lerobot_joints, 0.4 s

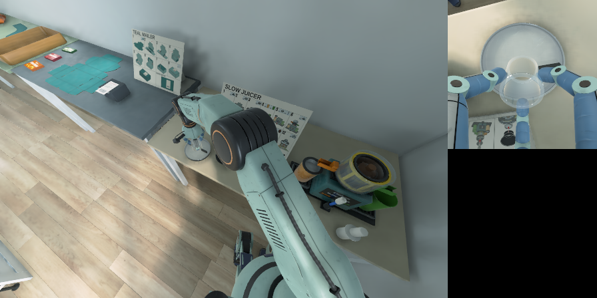R joints -45 53 60 -8 60 16, 433 465 830, 0 -1 -100, 84 54 0, 47, tips 0 -32 146, 27 15 146, -27 16 146. Torso joints 228. Base. Camera 43 226 1461, 52 12 -85, 23 -97 0
{"j1.pos": -45.4, "j2.pos": 53.2, "j3.pos": 60.4, "j4.pos": -8.4, "j5.pos": 60.0, "j6.pos": 16.4, "grip.pos": 33, "thumb_x.pos": 0.0, "thumb_y.pos": -31.7, "thumb_z.pos": 146.2, "index_x.pos": 27.2, "index_y.pos": 15.3, "index_z.pos": 146.1, "middle_x.pos": -27.3, "middle_y.pos": 16.3, "middle_z.pos": 146.3, "t1.pos": 228.2, "forward.pos": 0.0, "left.pos": 0.0, "turn_left.pos": 0.0}

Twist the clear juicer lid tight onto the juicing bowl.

{"j1.pos": -44.5, "j2.pos": 45.1, "j3.pos": 67.0, "j4.pos": -8.1, "j5.pos": 61.3, "j6.pos": 11.4, "grip.pos": 23, "thumb_x.pos": 0.0, "thumb_y.pos": -21.3, "thumb_z.pos": 142.4, "index_x.pos": 15.2, "index_y.pos": 9.3, "index_z.pos": 141.1, "middle_x.pos": -13.6, "middle_y.pos": 7.8, "middle_z.pos": 140.6, "t1.pos": 228.2, "forward.pos": 0.0, "left.pos": 0.0, "turn_left.pos": 0.0}
